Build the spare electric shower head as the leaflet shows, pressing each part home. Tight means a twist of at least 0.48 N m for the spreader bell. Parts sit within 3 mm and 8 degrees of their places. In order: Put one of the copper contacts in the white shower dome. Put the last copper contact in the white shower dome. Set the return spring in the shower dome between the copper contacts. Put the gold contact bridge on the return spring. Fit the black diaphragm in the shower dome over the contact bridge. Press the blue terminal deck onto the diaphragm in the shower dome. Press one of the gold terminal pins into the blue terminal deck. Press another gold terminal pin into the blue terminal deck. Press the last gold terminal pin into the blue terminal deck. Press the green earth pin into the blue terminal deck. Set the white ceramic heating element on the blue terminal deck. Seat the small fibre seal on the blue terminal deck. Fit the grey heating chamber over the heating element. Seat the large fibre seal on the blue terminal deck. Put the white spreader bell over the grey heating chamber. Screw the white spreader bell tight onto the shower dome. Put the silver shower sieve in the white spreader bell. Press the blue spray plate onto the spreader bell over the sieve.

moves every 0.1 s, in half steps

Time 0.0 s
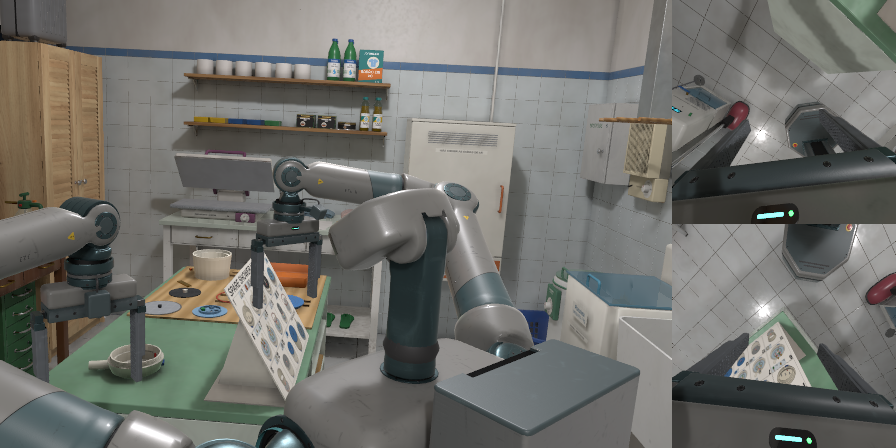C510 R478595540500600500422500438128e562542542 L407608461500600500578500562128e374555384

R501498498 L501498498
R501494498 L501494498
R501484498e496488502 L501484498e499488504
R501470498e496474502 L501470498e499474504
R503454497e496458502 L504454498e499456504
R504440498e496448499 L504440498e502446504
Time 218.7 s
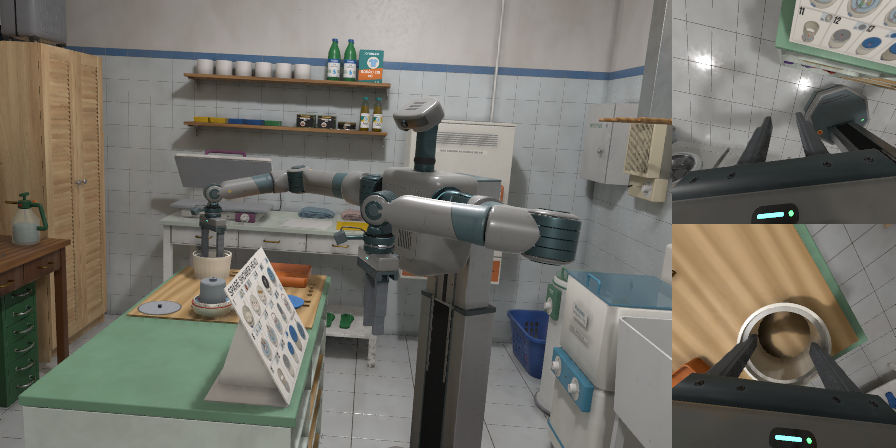C510 R390641793500600500435500576097e473559812 L526611546500600500473500596044e604547514

R503496499
hold
hold
R503472495500494500500 L503464499
R504446484500486500500 L502432501501502503500
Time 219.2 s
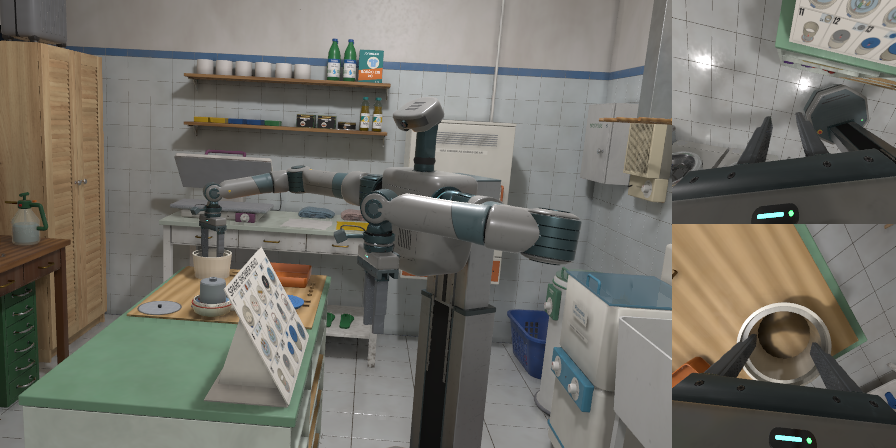C510 R390639792500600500434500575100e472558812 L526608546500600500473500596044e604547514

R511428454500466500500 L497410510
R518426423500444500500 L494412524500504504500
R523434397500426500500 L484424552500504504500
R524444386500416500500 L471440580502506505500
R525450384500412500500e477480479 L462454606501506507500e416454505
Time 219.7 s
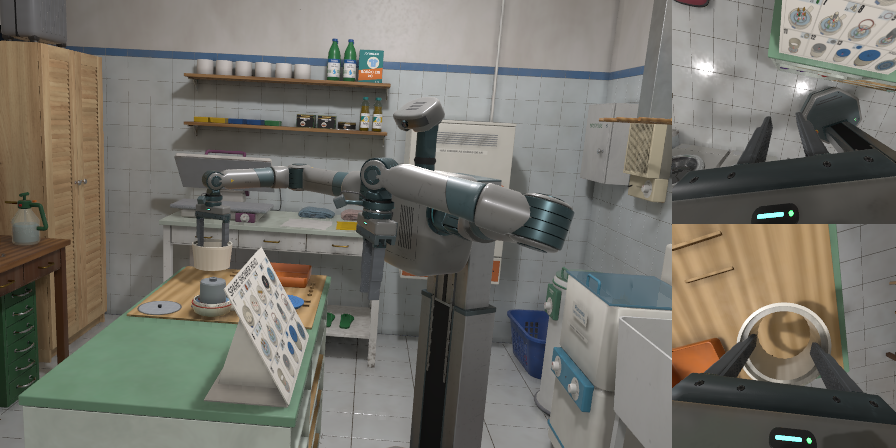C510 R394626775500600500408500540100e472556811 L522592555497600500476499597044e599541514

R526456387500412500500 L456466622502508508500e404448510
R527456390500412500500 L455474632502508510500e394444516
R526458391498412499500 L453480636502508510500e385444521
R525460393499412497500 L453486636502508513500e380446529
R525460393499412497500 L452490638502508513500e375448536
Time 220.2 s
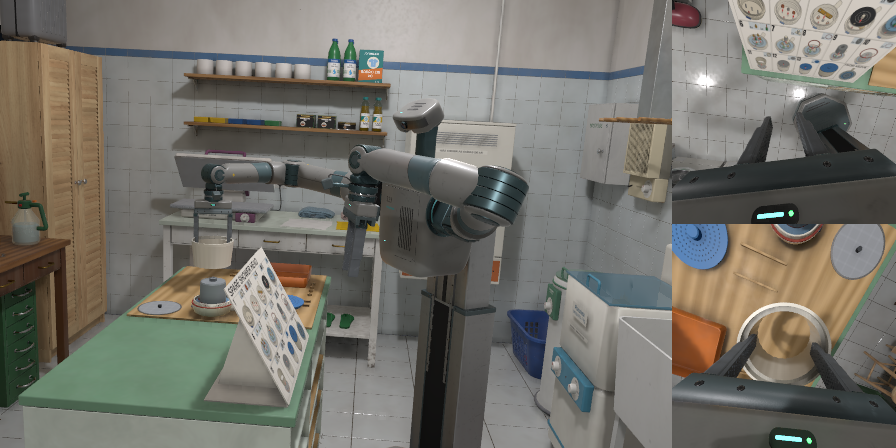C510 R398619755500600500401500484100e466552806 L513588579491600500480498598044e578530518

R524460395500412500500 L450492637502510513500e373448544
R524460395500410500500 L450494637502510513500
R526460396500410500500 L450496637502510513500
R524460395500410500500 L450498637502510513500e367458572
R524460395498412499500 L449502636502510513500e368460582
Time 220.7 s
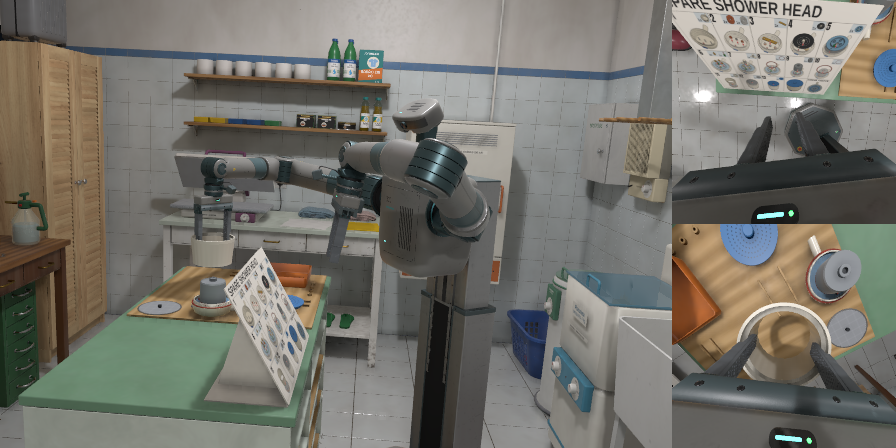C510 R402611732500600500435500424100e459549798 L501587609482598501488497599044e550519529

R525460393498412499500 L444504636501510514500e371464590
R526460391500412500500 L442506635501510514500e373472598
R525460389500412500500 L441508634501510514500e379480604
R526464387500412500500 L438512630501510514500e387488607
R526472383500412500500 L433518627501510514500e395496609
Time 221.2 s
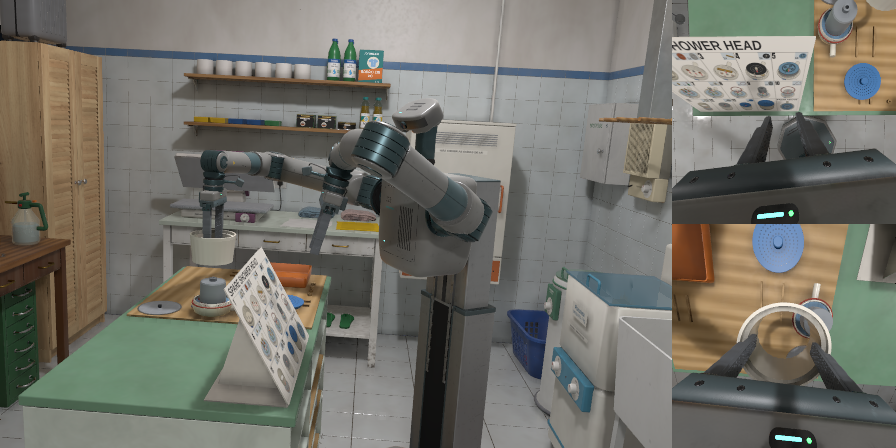C510 R406604712500600500485500401100e450544785 L490588633474597502494496600044e525512550

R528486379500412500500 L430522624501510514500e401504610
R529504382500418500500 L425528621501510514500e408512614
R523528406500432500500 L420532616500510513500
R516544436500450500500 L416540612500510513500
R511538467 L412548603500508513500
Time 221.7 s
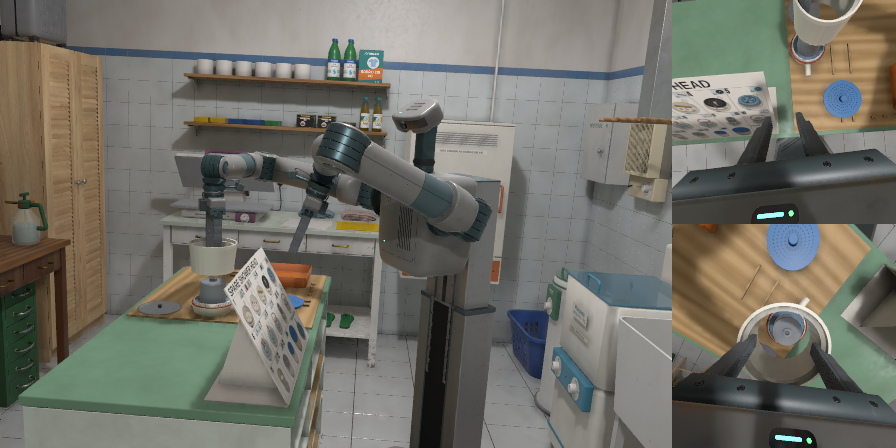C510 R411608690500600501540501409100e442543770 L473595660466594503502497600044e506514573

R507522486498486499500 L407556595500508513500
L403564585500508513500
L402570575500508513500
L403578568500506513500
L405584563501506512500
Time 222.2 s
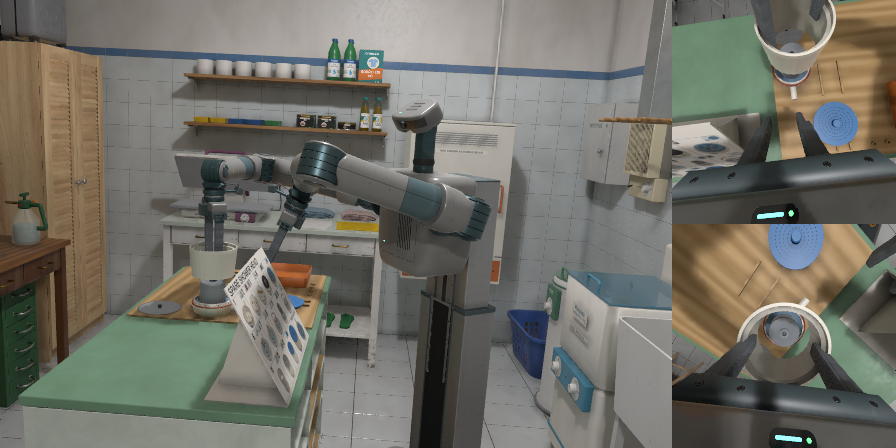C510 R411610689500600500544500410100e441545769 L455608675460592504506498600044e494525591

L410592559499506511500e462574568
L420600553499506511500e466578568
L438612540499506511500
L459618526
R503496499 L478612511501504507500
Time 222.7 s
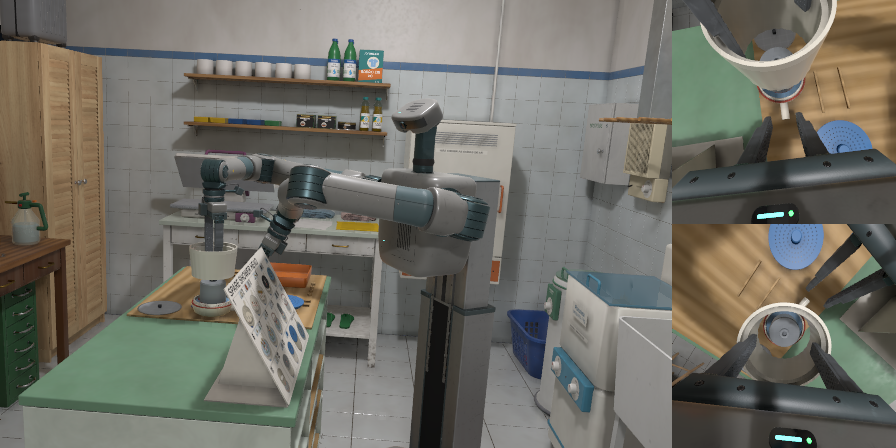C510 R411610689500600500544500410100e441545769 L440631686455589505510500599044e487540604

L492594502
L498562499
hold
L503510499
hold
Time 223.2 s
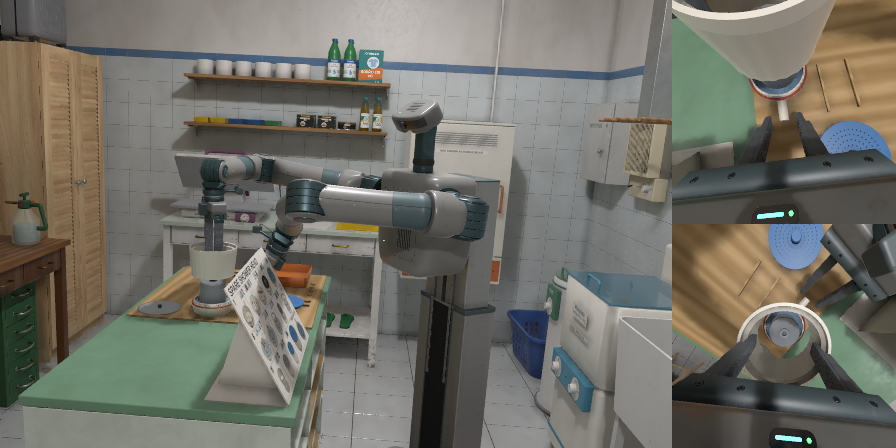C510 R411610689500600500544500410100e441545769 L439641686454588506511500599044e486549605

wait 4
R504496497 L501496498
hold
hold
hold
R505516498 L493518501
R505536498 L483538502499500502500
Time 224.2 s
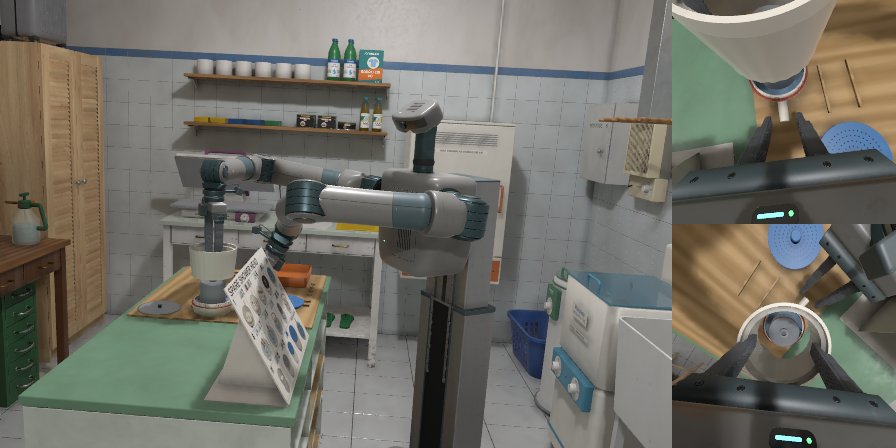C510 R411611689500600500544500410100e441545768 L438643686454588506511500599044e486550605

R505558498 L478552502
R503568499e496526495 L476552503
R503572499 L478544502
R504568497 L484536501
R505556498 L491522500
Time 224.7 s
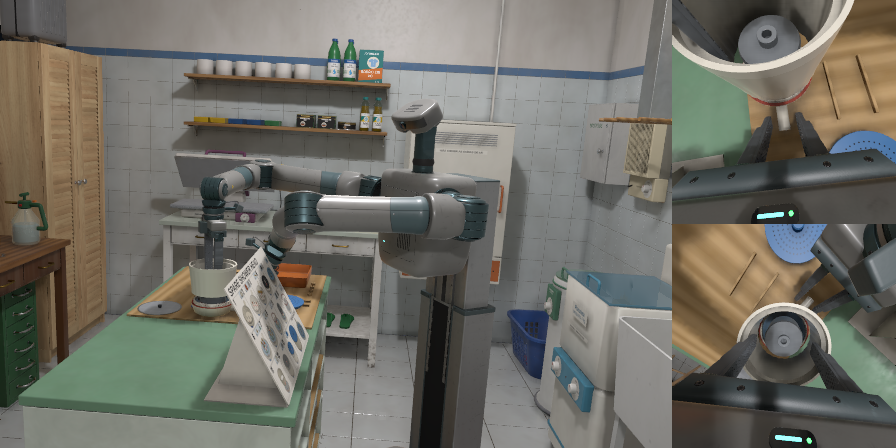C510 R411625689501600500544500410100e441550768 L433652687453588505511500599044e485557608

R505542498
R503528499
R503518499
R503510499
R503502499500500500500
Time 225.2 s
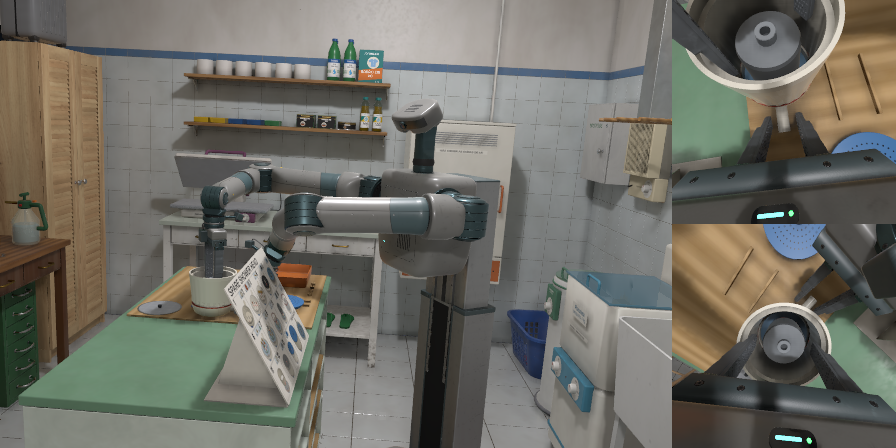C510 R411630689500600500544500410100e440554768 L433653687453588505511500599044e485558609

R503500499
hold
hold
R503502499 L503498499500500500460
L503498499500500500460
L503498499500500500464
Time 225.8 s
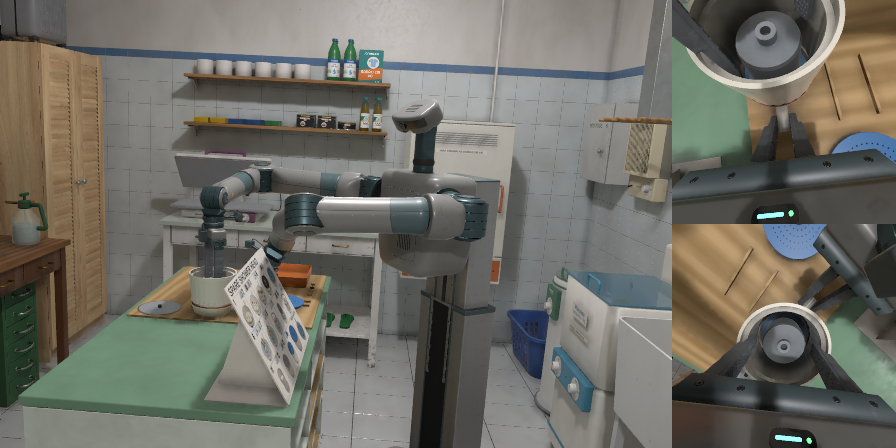C510 R411630689501600500544500410100e440554768 L433653687453588505511500599020e485559609

hold
L503498499500500500500
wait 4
R504502497502532501500
R504502497502566501500
R504502497502600501500
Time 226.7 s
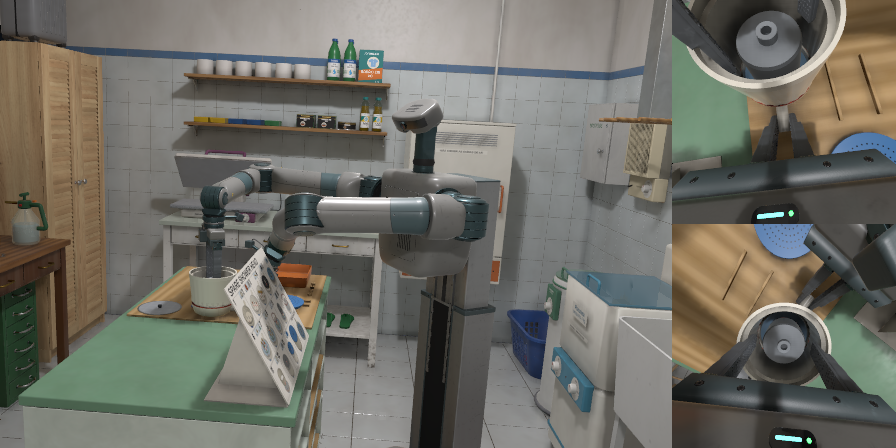C510 R411630689500600500531500405100e440554768 L433653687453588505511500599020e485559609

R503502499502618501500e500500500
R503502499500628500500
R503502499500632500500
R503502499502634501500
R504502497502634501500e499498497
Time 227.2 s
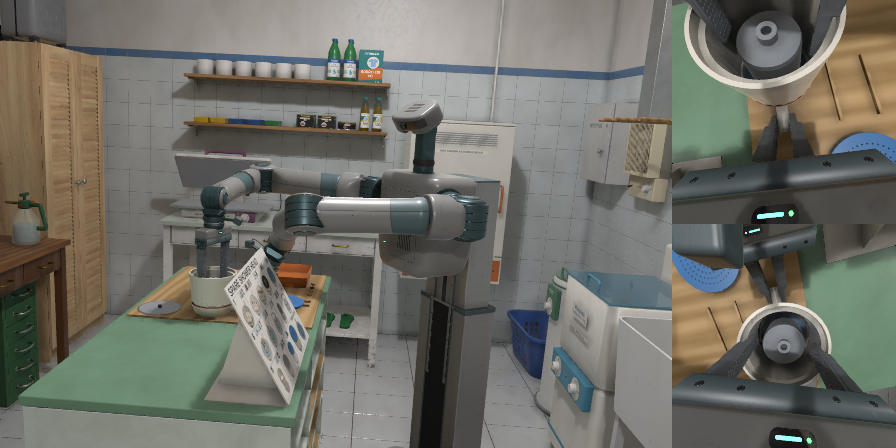C510 R411631689500600499456500410100e441554769 L433653687453588505511500599020e485559609

R503502499502634501500
R503502499500636500500
R503502499500636500500
R505502498500636500500e497500496
R505502498500634500500
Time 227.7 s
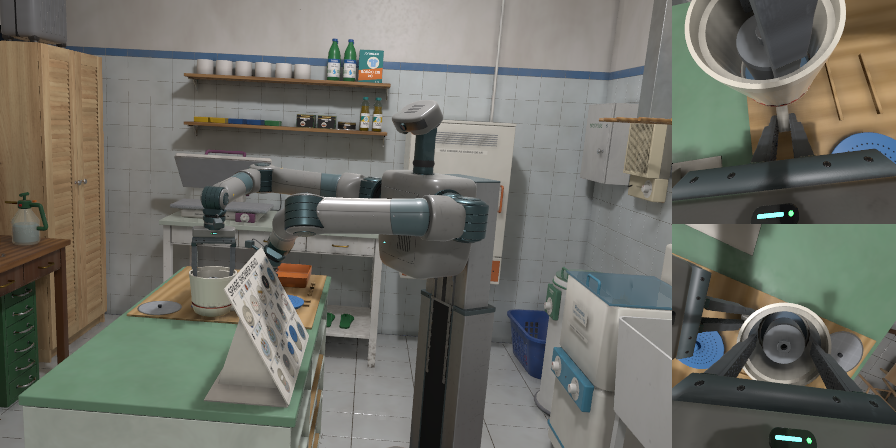C510 R411631689500600500400500493100e441554769 L433653687453588505511500599020e485559609

R505502498500634500500
R504500497500634500500
R504500497500634500500e498500495
R504500497500634500500
R504500497500634500500
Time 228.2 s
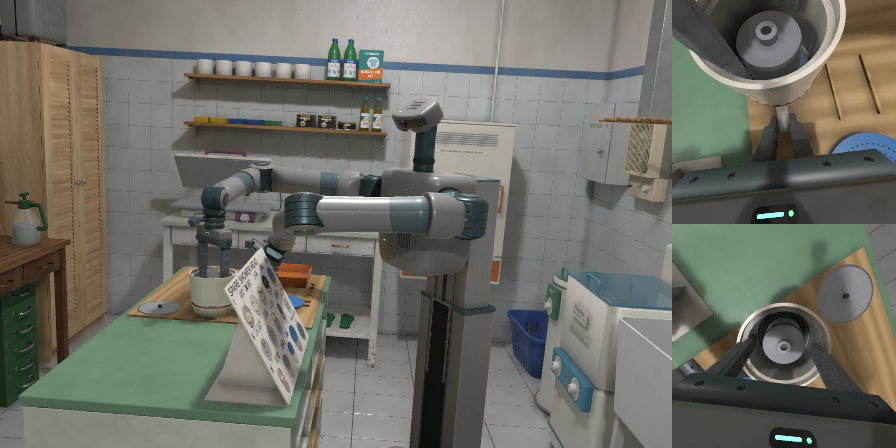C510 R411631689499600500436500576100e440553768 L433653687453588505511500599020e485558609

R504500497498634499500
R505500498498634499500e499496497
R505500498500634500500
R504500497500634500500
R504500497499634502500
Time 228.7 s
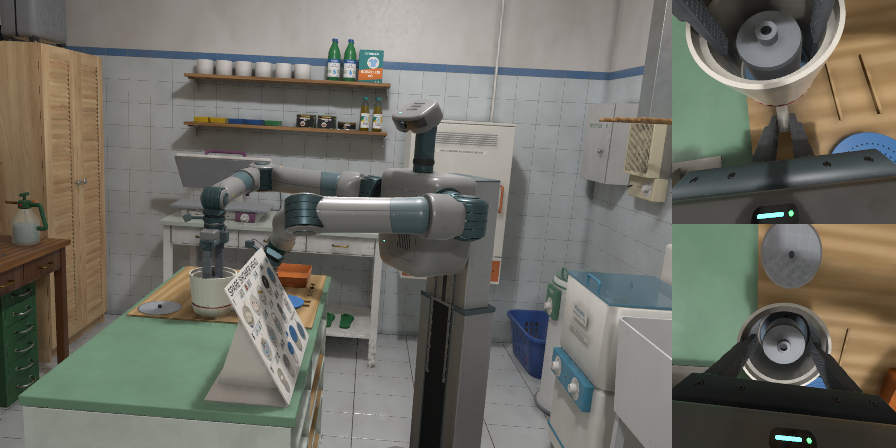C510 R411631689500600501524500597100e440552768 L433653687453588505511500599020e485558609

R504500497499634502500
R504500497499634502500
R504498497499630502500e500500500
R504498497499616502500
R504498497499596502500
